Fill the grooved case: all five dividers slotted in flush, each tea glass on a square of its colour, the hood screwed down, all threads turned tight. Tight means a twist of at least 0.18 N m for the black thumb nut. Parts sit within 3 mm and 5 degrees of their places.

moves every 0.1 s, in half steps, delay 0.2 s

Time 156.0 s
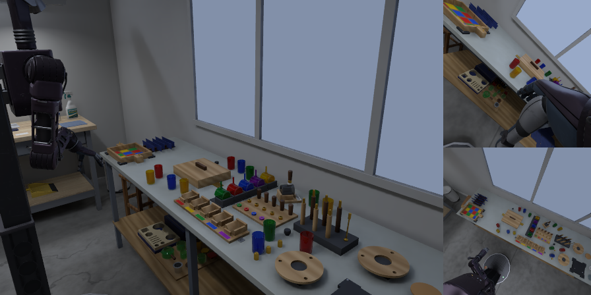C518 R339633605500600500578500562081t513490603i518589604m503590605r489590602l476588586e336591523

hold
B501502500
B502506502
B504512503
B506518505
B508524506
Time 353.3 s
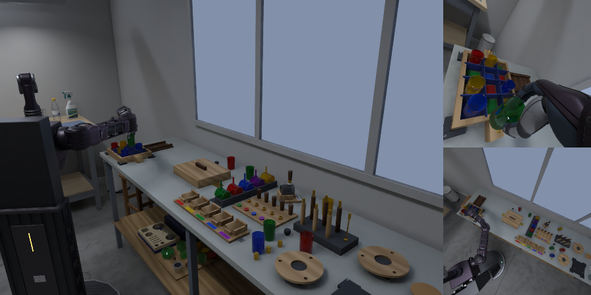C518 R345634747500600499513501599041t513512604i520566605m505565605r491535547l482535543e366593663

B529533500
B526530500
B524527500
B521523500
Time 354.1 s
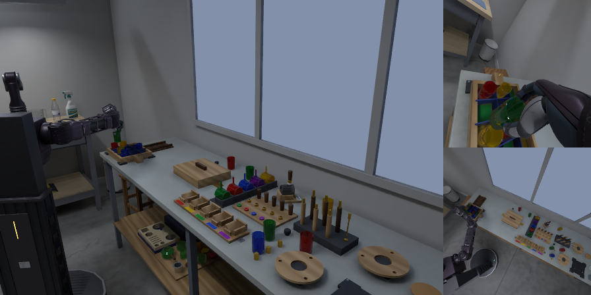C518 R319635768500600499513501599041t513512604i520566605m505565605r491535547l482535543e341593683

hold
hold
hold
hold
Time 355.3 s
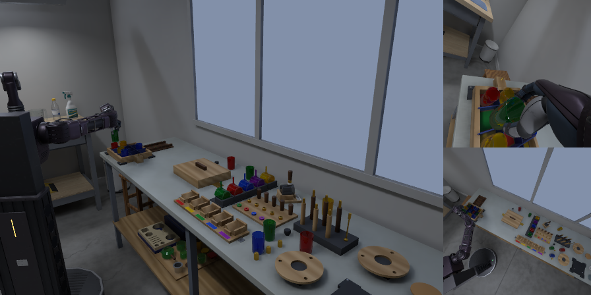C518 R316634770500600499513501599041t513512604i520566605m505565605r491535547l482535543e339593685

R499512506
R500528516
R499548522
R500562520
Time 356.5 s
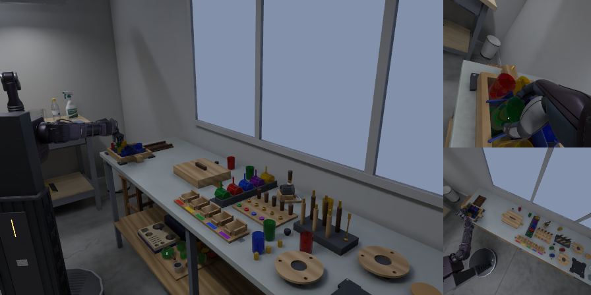C518 R316661775500600499513501599041t512512604i520566605m505565605r491536547l482535543e330607687

R498500498
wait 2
Rt502516498m500492498
hold
Rt501508499i500496500m500496499
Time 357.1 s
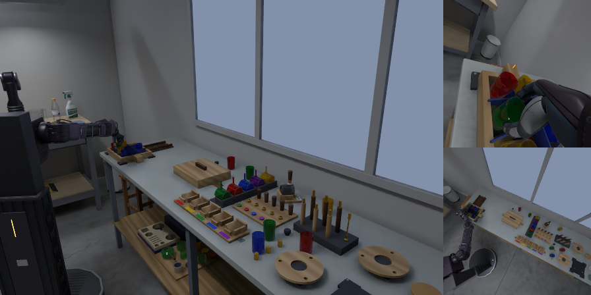C518 R316661775500600499513500599041t512512604i520566605m505565605r491536547l482535543e330607687

R498502498t499500500i500501500m500500501
Rt499498500i500502500m500503500
Rt500496500i500504500m500505500
Rt500492500i500508500m500509500r500500501l500500501
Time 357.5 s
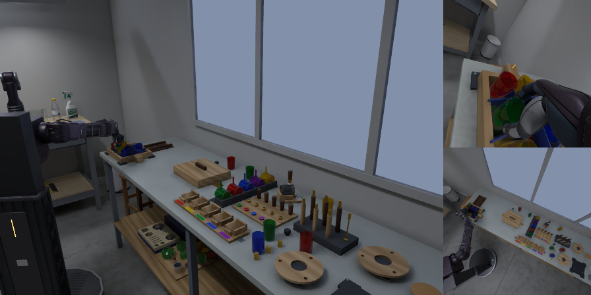C518 R316661775500600499513500599044t512511605i520567605m505566606r491536547l482535543e330607687

Rt500493500m500507500r500499504l500500503
Rt500496500i500504500r500499503l501498504
Rr500499505l500499503
Rr500499504l501498503
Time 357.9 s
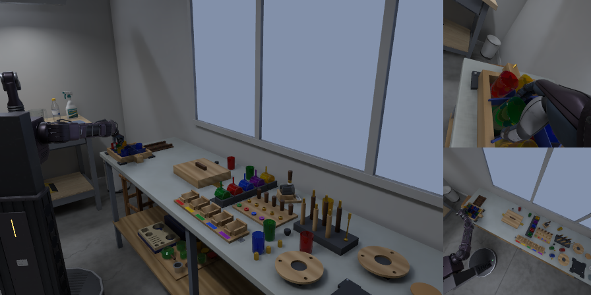C518 R316662775500600499513501599058t512504605i520574605m505574606r492535550l482535545e330607687

Rr500499504
Rr500500502l501499502
Rr500500502
Rr500500501l500500501
Rl500500501
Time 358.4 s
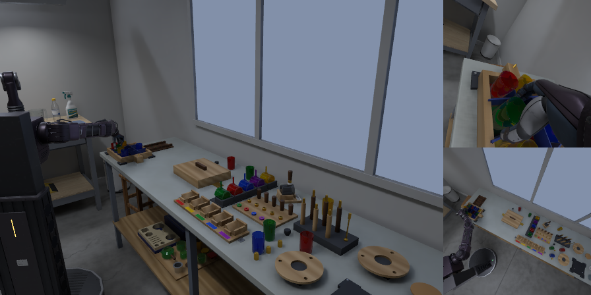C518 R316662775500600499513501599059t512503605i520575605m505575605r492534555l482533549e330607687

R500496498
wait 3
R498484496
R500466496
R511448489500494500500
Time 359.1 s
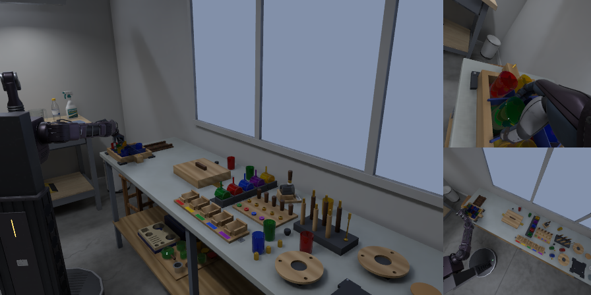C518 R316661775500600499513501599059t512503605i520575605m505575605r492534556l482533550e330607687

R527442479500486500500e552468484
R550450465500476500500
R565466455500468500500
R574474450500464500500
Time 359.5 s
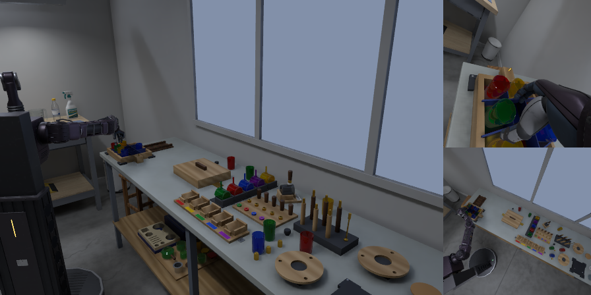C518 R320651772501600500506500600059t512503605i520575605m505575605r492534556l482533550e340601683

R576476448500462500500
R574476450500462502500
R574474450500462502500
R572476452500464500500
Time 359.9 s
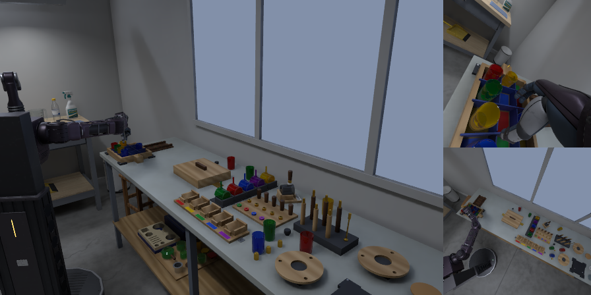C518 R336646762501600500481500598059t512503605i520575605m505575605r492534556l482533550e355601673

R568478453500466500500
R552482464500474500500
R535488476500482500500
R515494488
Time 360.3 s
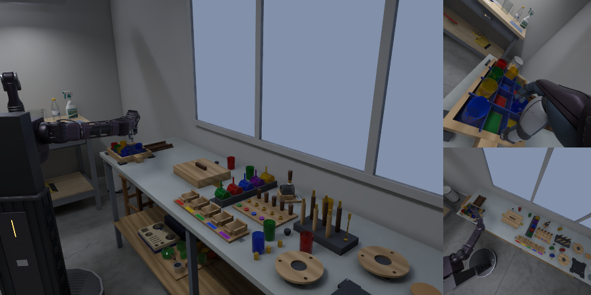C518 R350642753500600500457500590059t512503605i520575605m505575605r492534556l482533550e362600666

hold
hold
hold
B499499499
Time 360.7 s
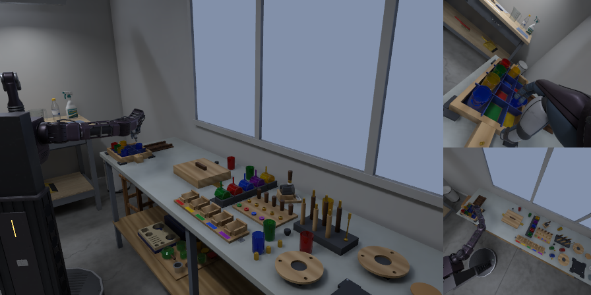C518 R354641751500600500452500588059t512503605i520575605m505575605r492534556l482533550e363600665

B497496497
B493491494
B488486491
B484481488
B481476486
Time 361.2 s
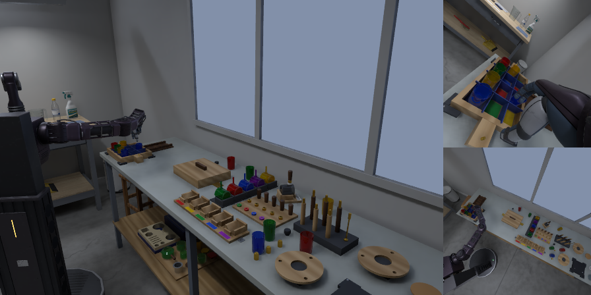C518 R358641748500600500454500589059t512503605i520575605m505575605r492534556l482533550e368600661

B478472483
B474469480
B471465477
B468461475
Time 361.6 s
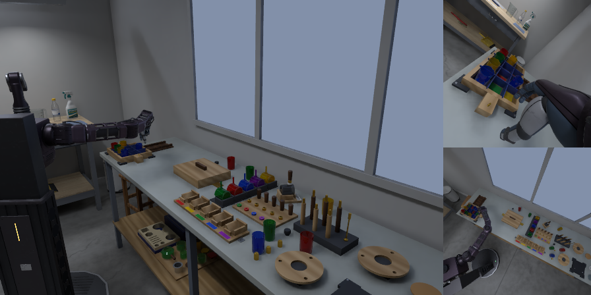C518 R374641737500600500457500590059t512503605i520575605m505575605r492534556l482533550e378600651

B465458472
B462455470
B460453469
B459451468
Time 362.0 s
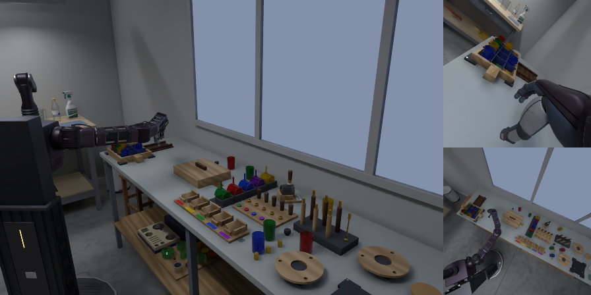C518 R406641712500600500465500594059t512503605i520575605m505575605r492534556l482533550e406600622

B457448467
B455446465
B454446464
B454446464
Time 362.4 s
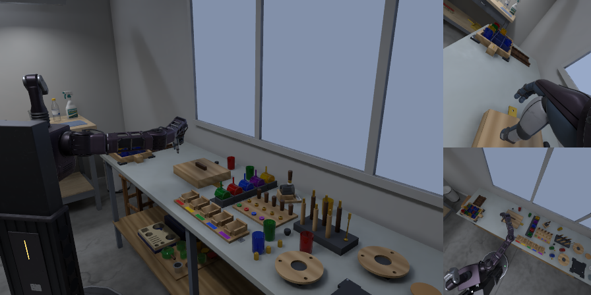C518 R439641680500600500475500597059t512503605i520575605m505575605r492534556l482533550e431600590

B452444464
B453444464
B454445464
B454446465
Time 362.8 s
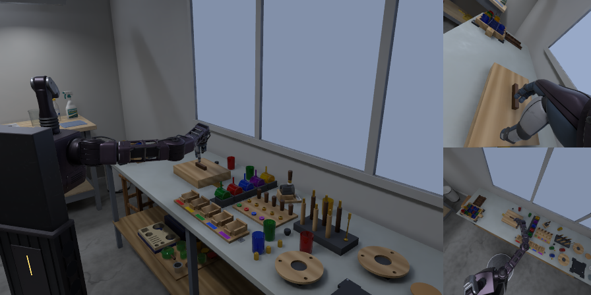C518 R473641640500600500486500599059t512503605i520575605m505575605r492534556l482533550e455600552

B455448466
B457449467
B459451468
B460453469
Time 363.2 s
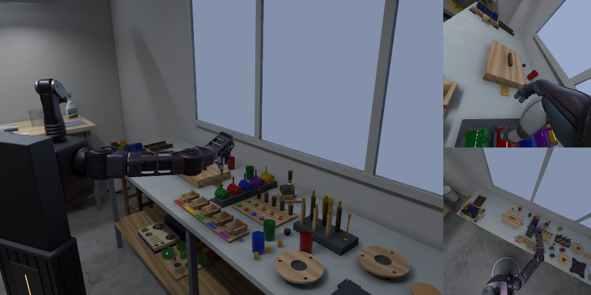C518 R501641598500600500496500600059t512503605i520575605m505575605r492534556l482533550e473600513

B462455470
B466458473
B468461475
B471465477
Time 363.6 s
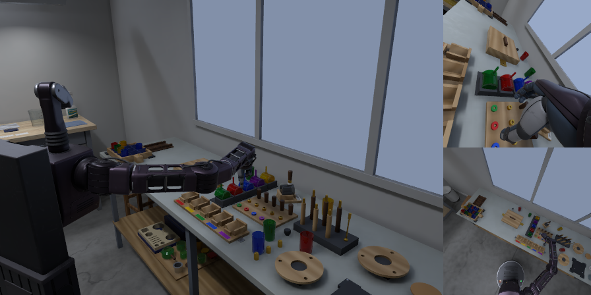C518 R520641564500600500505500600059t512503605i520575605m505575605r492534556l482533550e483600487

B474469480
B478473483
B481477485
B485481488
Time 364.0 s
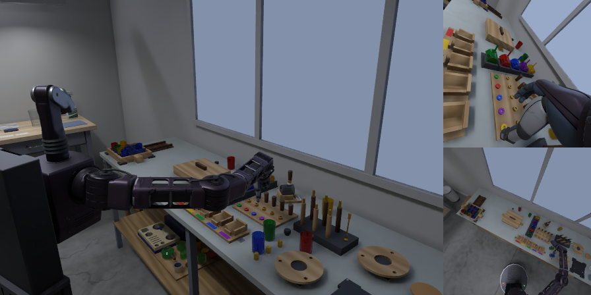C518 R534641532500600500512500599059t512503605i520575605m505575605r492534556l482533550e492600454

B489486491
B493491494
B497496497
hold
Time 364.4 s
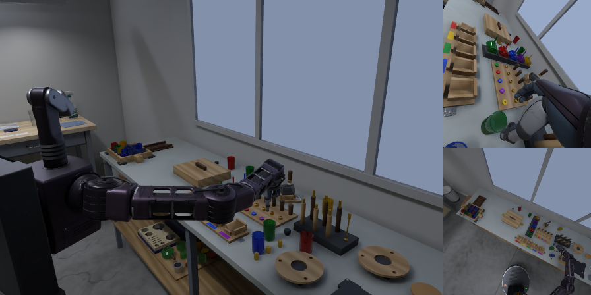C518 R540641517500600501516500599059t512503605i520575605m505575605r492534556l482533550e495600443

hold
hold
hold
R498512500
